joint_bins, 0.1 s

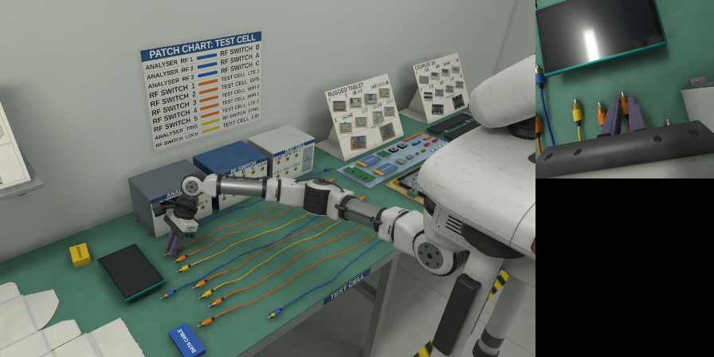R joints 1 80 -79 52 92 -74 -42, 857 372 815, 0 43 -90, 100 0 0, 13. Torso joints 582. Base. Camera -65 755 1666, 66 -54 -52, -62 -78 2

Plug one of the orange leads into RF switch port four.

135 131 127 137 128 127 137 0 128 128 128 128
